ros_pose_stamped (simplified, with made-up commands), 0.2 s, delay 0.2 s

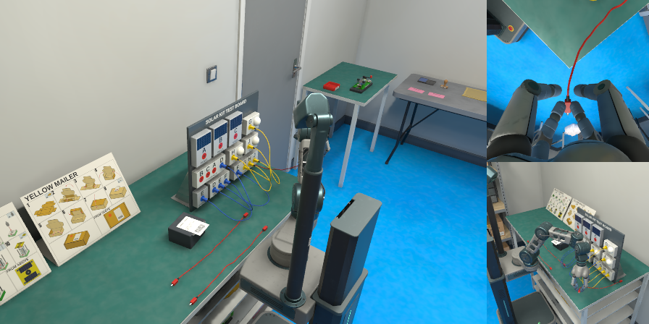R 250 -576 191, -15 -18 -97, 9 -98 17, 28, tips 0 -28 157, 28 0 158, 0 18 159, -18 0 159. Base. Camera -444 1044 1214, 49 -69 -53, -80 -60 4
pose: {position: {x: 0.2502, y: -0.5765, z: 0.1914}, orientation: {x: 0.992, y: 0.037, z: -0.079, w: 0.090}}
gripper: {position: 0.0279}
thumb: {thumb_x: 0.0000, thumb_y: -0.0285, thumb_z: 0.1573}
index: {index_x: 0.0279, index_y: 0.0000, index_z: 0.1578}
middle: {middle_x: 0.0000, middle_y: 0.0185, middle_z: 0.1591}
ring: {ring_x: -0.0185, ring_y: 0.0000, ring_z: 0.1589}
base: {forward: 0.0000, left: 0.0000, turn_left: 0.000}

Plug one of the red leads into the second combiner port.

pose: {position: {x: 0.2099, y: -0.5799, z: 0.2400}, orientation: {x: 0.970, y: 0.172, z: -0.101, w: 0.141}}
gripper: {position: 0.0129}
index: {index_x: 0.0280, index_y: 0.0000, index_z: 0.1578}
middle: {middle_x: 0.0000, middle_y: 0.0019, middle_z: 0.1511}
ring: {ring_x: -0.0027, ring_y: 0.0000, ring_z: 0.1511}
